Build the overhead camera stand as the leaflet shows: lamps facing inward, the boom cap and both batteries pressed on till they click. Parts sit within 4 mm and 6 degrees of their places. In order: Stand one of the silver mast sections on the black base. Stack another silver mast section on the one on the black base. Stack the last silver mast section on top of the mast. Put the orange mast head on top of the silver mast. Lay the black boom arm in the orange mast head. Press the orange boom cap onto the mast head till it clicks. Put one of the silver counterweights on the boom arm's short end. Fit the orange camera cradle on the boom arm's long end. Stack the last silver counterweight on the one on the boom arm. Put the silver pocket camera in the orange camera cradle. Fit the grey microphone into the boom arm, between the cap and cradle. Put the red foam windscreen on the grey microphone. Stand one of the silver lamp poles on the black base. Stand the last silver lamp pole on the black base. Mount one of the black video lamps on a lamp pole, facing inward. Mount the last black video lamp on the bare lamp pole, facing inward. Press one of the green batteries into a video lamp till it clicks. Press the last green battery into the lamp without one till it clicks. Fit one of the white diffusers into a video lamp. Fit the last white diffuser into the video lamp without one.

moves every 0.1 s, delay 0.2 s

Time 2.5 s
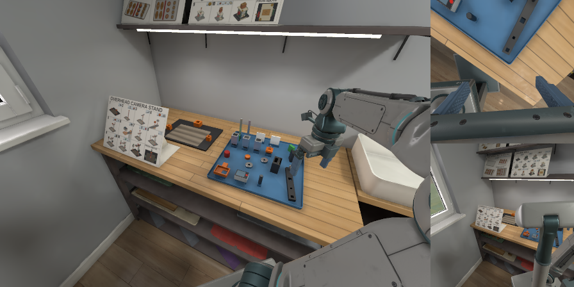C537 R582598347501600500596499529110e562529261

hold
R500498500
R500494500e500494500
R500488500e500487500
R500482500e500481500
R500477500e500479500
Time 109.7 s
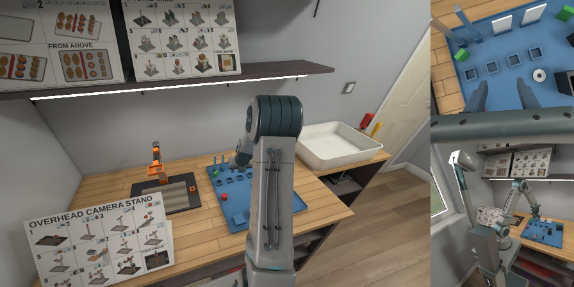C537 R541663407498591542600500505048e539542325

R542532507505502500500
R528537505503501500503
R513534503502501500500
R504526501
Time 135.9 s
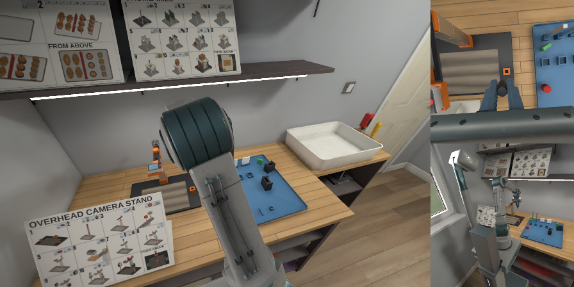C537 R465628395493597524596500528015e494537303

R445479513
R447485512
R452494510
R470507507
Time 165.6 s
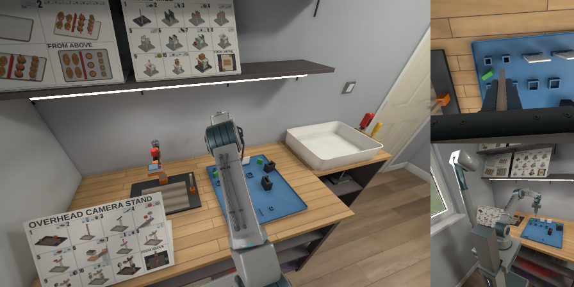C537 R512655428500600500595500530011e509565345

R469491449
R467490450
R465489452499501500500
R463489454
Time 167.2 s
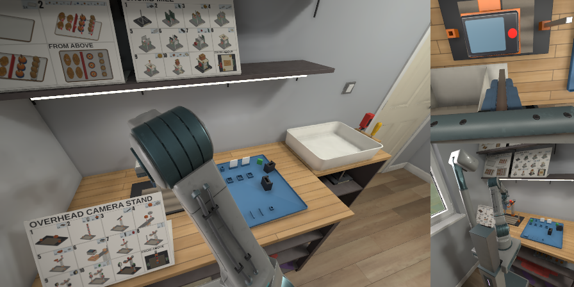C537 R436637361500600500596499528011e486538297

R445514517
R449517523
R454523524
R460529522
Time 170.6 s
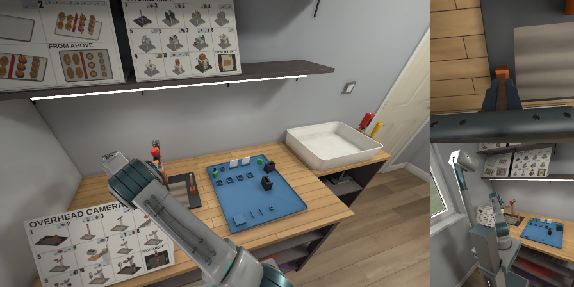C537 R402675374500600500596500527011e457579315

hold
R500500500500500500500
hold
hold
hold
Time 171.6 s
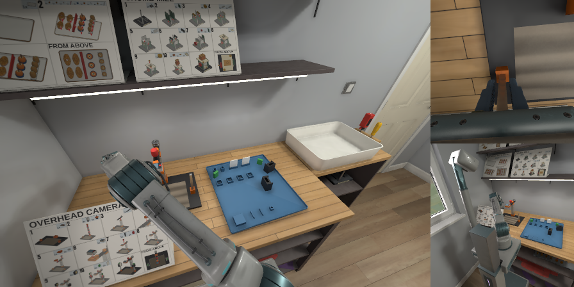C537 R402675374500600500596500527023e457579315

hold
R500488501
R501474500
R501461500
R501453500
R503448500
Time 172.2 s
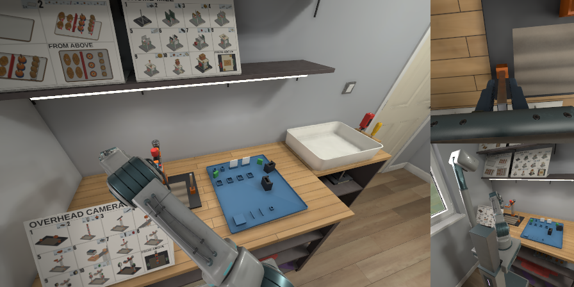C537 R402665374500600500596500527023e459574314

R507447501501500500500
R515447502
R523448503500499500504
R535453506
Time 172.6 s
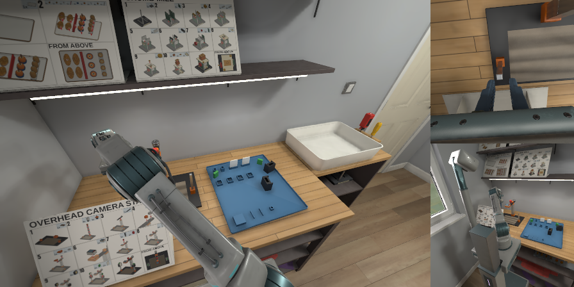C537 R406639375500600501596500528023e465564311

R545460508501498500507
R552469511501498500500
R556477513501498500503
R558487516501498500500e529478495
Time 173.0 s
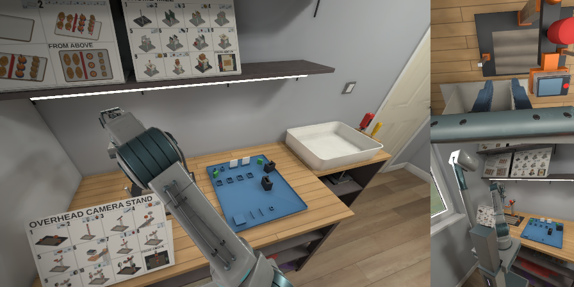C537 R423624378499600502595500530030e477549308

R559494518501497500503e526482497
R559501519501497500500
R559506519501498500504
R558512520501498500500
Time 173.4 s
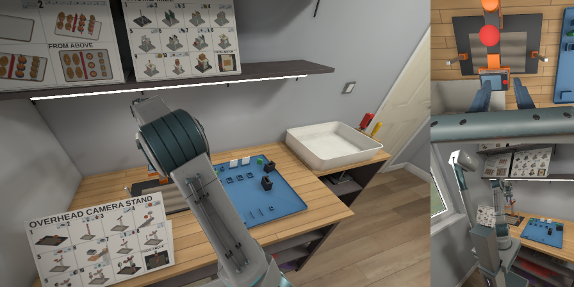C537 R449621386499600504594500534036e490541307

R557515520501497500503
R555518521
R555520521501498500503
R555521521501498501500
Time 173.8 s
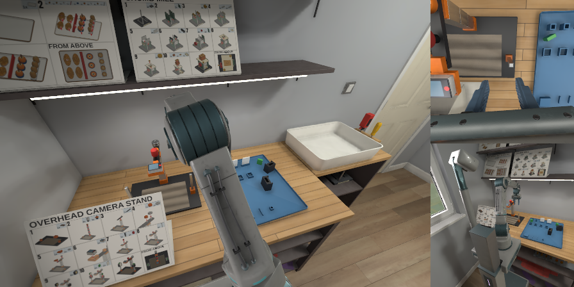C537 R474627394498600505593500537043e499539311

R554521521501498501503
R554521521502497500500
R554521521502497500503e515509520
R555519521501498500500e516511522
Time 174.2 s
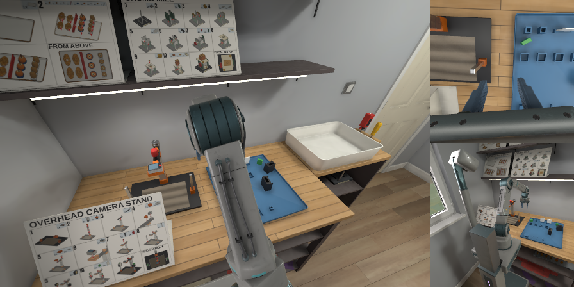C537 R498636404497600506591501540049e507541319

R555519521501498500503e519512524
R556519521502498500500e522513524
R555519521502498501503
R555518521501498501500
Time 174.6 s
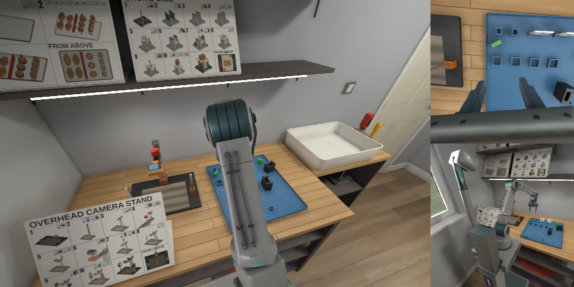C537 R522645413496600508590500544055e515546329

R556518522501498500504
R556518522501497500500
R556517521502498500503
R556516521502498500500
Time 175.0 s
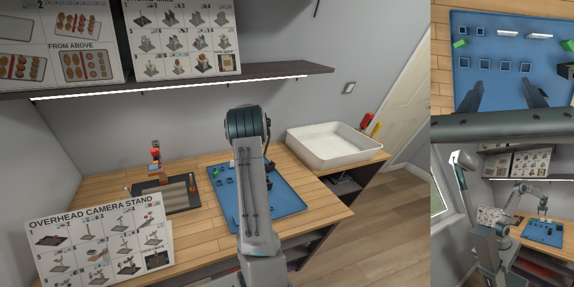C537 R547653422495599509588501547062e528555340

R556516521502498501503
R556517522501498501500
R556517521501498500500
R551521519502498500500
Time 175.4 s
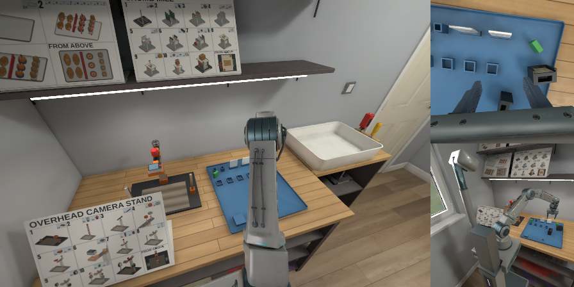C537 R572660431493599510587501550068e544569349

R542524516502498500500
R525526510
R509525505501500500503
R501514501
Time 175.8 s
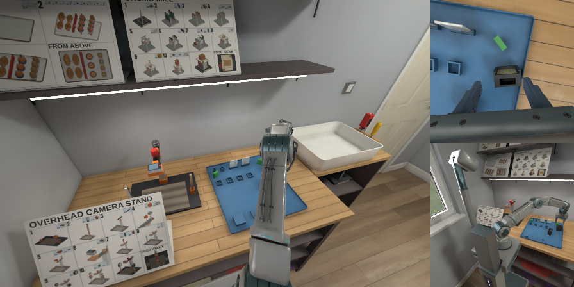C537 R589671438492599512585501552068e556586354

R500504500
hold
hold
hold
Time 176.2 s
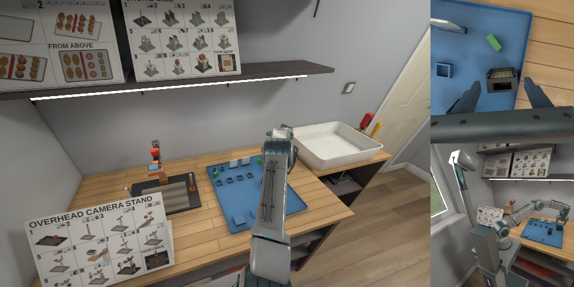C537 R590674438492599512585500552071e558588355

hold
R500511499
R500521499499501500500
R500525499e498514504
R500521500e497512503
R499512500
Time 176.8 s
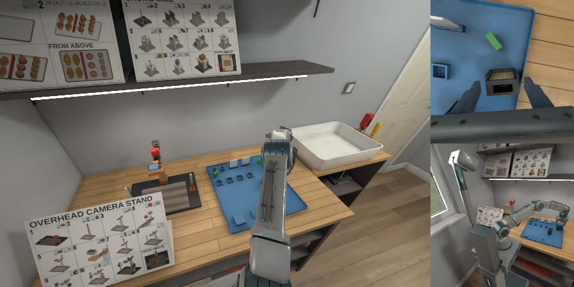C537 R590682438493599511586501551071e557592356

hold
hold
R500499500501500500460
R500499500501500500460
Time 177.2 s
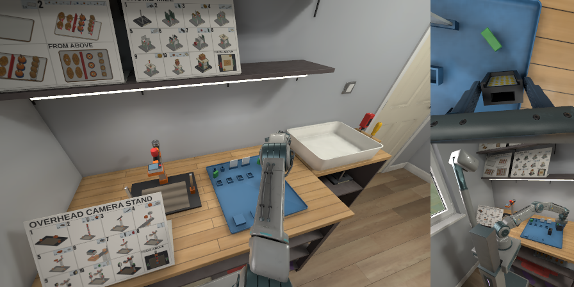C537 R590685438492599512586501551071e557594357

R500500500500500500460
R500500500500500500490
R500500499500500500490
R500500499500500500490
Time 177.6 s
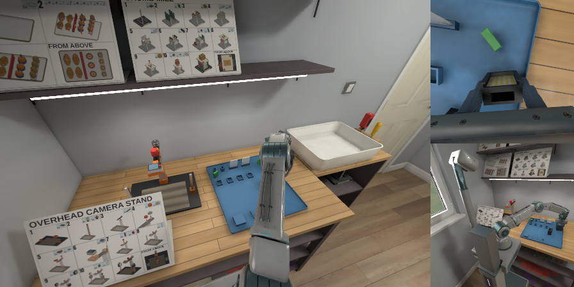C537 R590685438493599512586500551058e557594357

R500500500
hold
hold
hold
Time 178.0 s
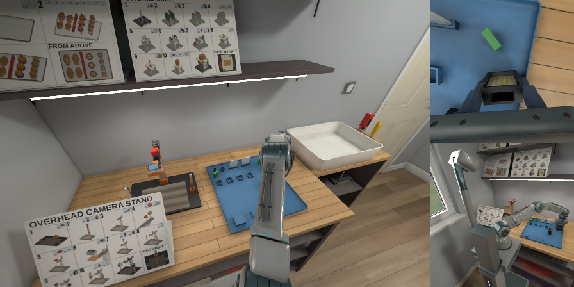C537 R590685438492599512586500551058e557594357

hold
R499487500
R495475498500499500500
R480469492500494500500
R464471486500488500500
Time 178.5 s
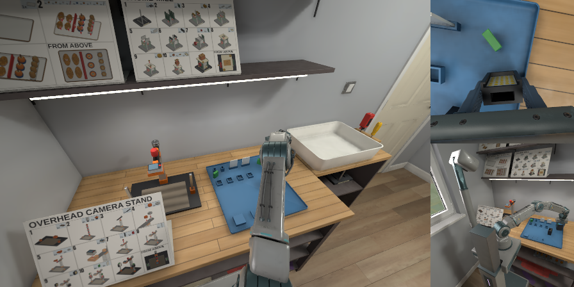C537 R589680437492599512586500552058e556590356

R452475482499484500500
R447479479499483500500
R445481479499482500500
R445481479500482500500
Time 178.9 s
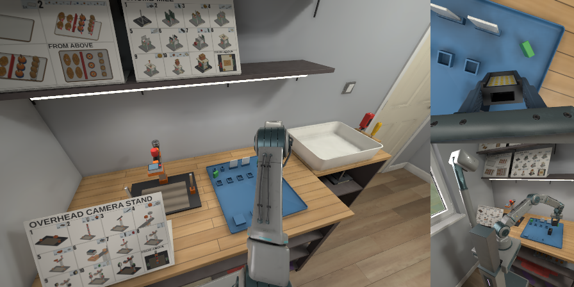C537 R570669430490599510573500569058e546571350

R445482479500482500500
R445482478499482500500e474473482
R445482479499482500500e474476482
R445482479500483500500e478478481
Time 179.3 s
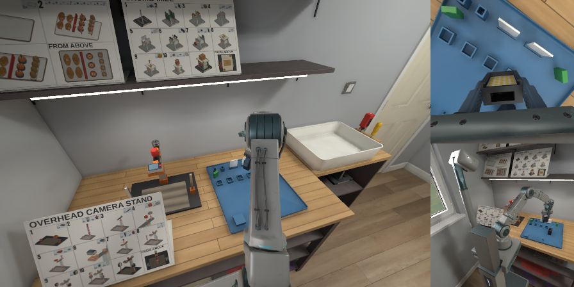C537 R546661421488599507551500586058e535558342

R446482479500483500500e480481480
R447481479499482500500e481483481
R445481479499482501500
R446482479500482500500
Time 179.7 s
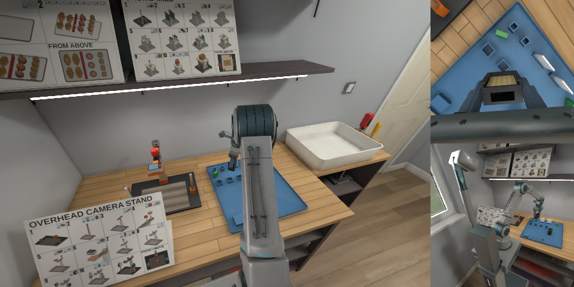C537 R519651411487599503523500597058e526549334

R446482479500483500500
R446481479499483500500
R446482479499482500500
R447483480500482500500
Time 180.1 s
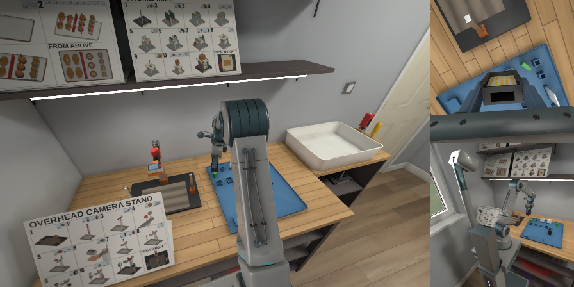C537 R498645403486599500500500600058e519543326

R450489481500484500500
R456497483500486501500
R473510490500491501500
R490518496
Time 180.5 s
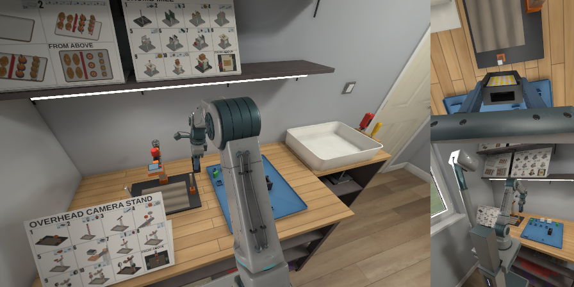C537 R476640395487599496476500597058e512542323

R498514499
R500504500500500500500
hold
hold
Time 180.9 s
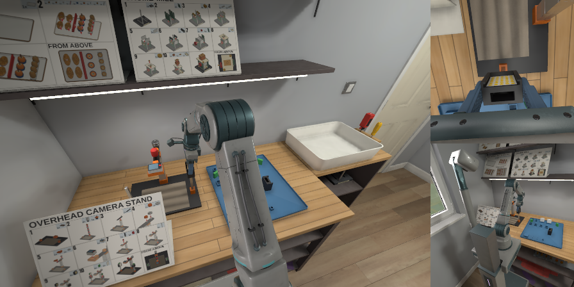C537 R473645394486599496473500596058e511543324

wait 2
R500500500
R500502501
R500503501
R501503501
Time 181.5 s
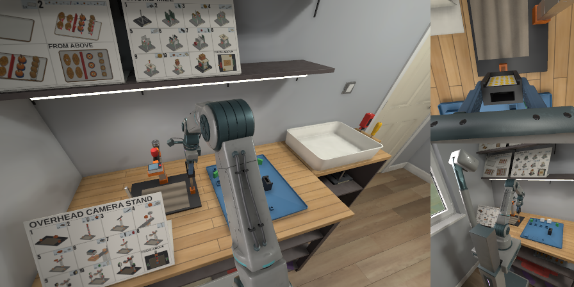C537 R473645394487599496473500596058e511543325

R501503501
R500504500
R500505500
R500506500
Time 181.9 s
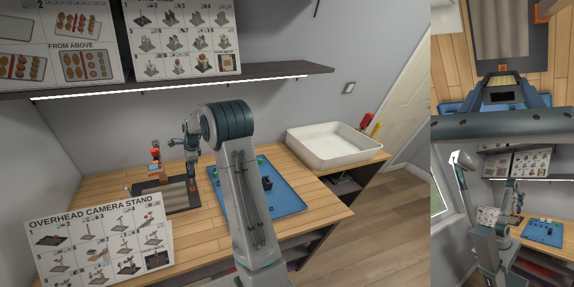C537 R474647394487599496473500596058e511544325

R500508500
R500500500
hold
hold
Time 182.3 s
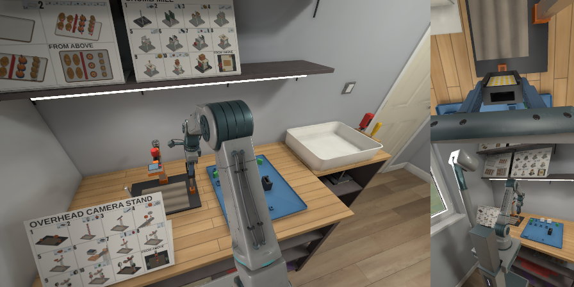C537 R473647395486599496473500596058e511544326

hold
hold
hold
R500497500
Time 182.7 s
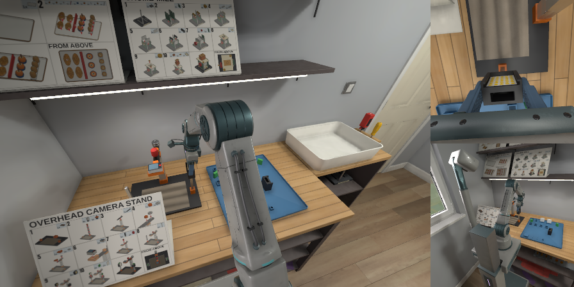C537 R474647394487599496473500596058e511544325

R500494500
hold
hold
hold
hold
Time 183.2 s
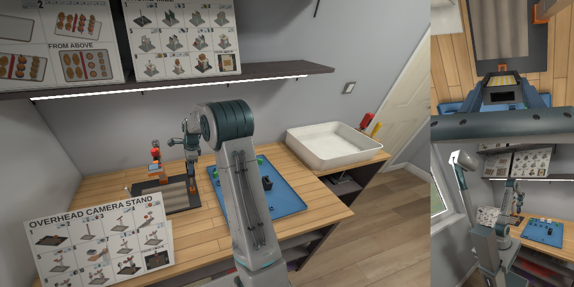C537 R473646394487599496473500596058e511544325

R501500499
R501502499
R501504500
R500505500
R500505500
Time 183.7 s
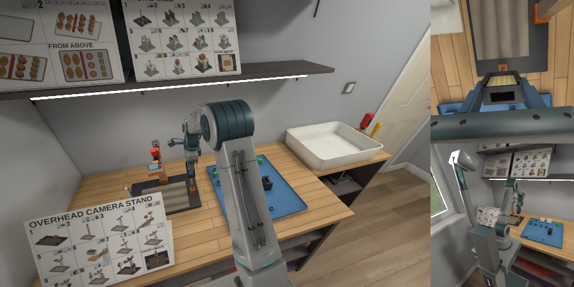C537 R474647394487599496473500596058e511544325

R500506500
R500509500
R500500500
hold
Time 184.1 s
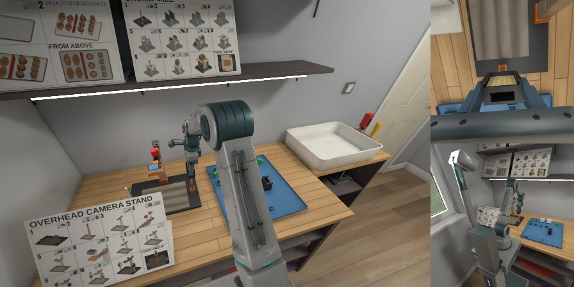C537 R473647395486599496473500596058e511544326

hold
hold
hold
hold
